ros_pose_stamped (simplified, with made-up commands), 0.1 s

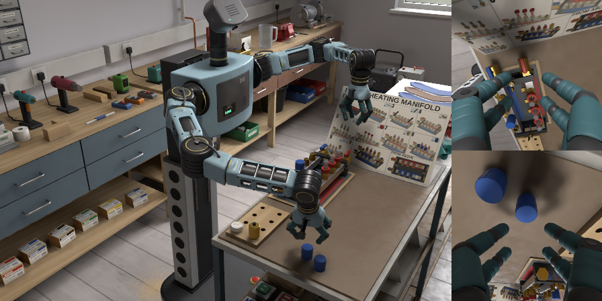R 559 -249 85, -9 37 -93, -97 -26 0, 44, tips 18 -30 131, 19 30 131, -19 29 131, -19 -30 131. L 463 280 231, 0 0 -100, 97 -26 0, 37, tips 19 27 131, 19 -27 131, -19 -26 131, -19 27 131. Base. Camera 996 -1211 889, -54 71 -46, 80 60 -2
right_pose: {position: {x: 0.5591, y: -0.2494, z: 0.0852}, orientation: {x: -0.778, y: 0.598, z: 0.152, w: 0.118}}
right_gripper: {position: 0.0442}
right_thumb: {thumb_x: 0.0184, thumb_y: -0.0301, thumb_z: 0.1308}
right_index: {index_x: 0.0186, index_y: 0.0302, index_z: 0.1306}
right_middle: {middle_x: -0.0186, middle_y: 0.0295, middle_z: 0.1305}
right_ring: {ring_x: -0.0186, ring_y: -0.0297, ring_z: 0.1308}
left_pose: {position: {x: 0.4632, y: 0.2804, z: 0.2307}, orientation: {x: -0.793, y: -0.609, z: -0.001, w: 0.000}}
left_gripper: {position: 0.0373}
left_thumb: {thumb_x: 0.0186, thumb_y: 0.0266, thumb_z: 0.1315}
left_index: {index_x: 0.0186, index_y: -0.0269, index_z: 0.1313}
left_middle: {middle_x: -0.0186, middle_y: -0.0261, middle_z: 0.1307}
left_ring: {ring_x: -0.0186, ring_y: 0.0266, ring_z: 0.1311}
base: {forward: 0.0000, left: 0.0000, turn_left: 0.000}

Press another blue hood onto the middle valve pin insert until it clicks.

right_pose: {position: {x: 0.5606, y: -0.2481, z: 0.0575}, orientation: {x: -0.778, y: 0.600, z: 0.150, w: 0.112}}
right_thumb: {thumb_x: 0.0184, thumb_y: -0.0303, thumb_z: 0.1309}
right_index: {index_x: 0.0186, index_y: 0.0305, index_z: 0.1306}
right_middle: {middle_x: -0.0186, middle_y: 0.0296, middle_z: 0.1305}
right_ring: {ring_x: -0.0186, ring_y: -0.0298, ring_z: 0.1307}
left_pose: {position: {x: 0.4632, y: 0.2803, z: 0.2306}, orientation: {x: -0.793, y: -0.609, z: -0.001, w: 0.000}}
left_index: {index_x: 0.0186, index_y: -0.0270, index_z: 0.1313}
left_middle: {middle_x: -0.0186, middle_y: -0.0264, middle_z: 0.1307}
left_ring: {ring_x: -0.0186, ring_y: 0.0264, ring_z: 0.1312}
base: {forward: 0.0000, left: 0.0001, turn_left: 0.000}
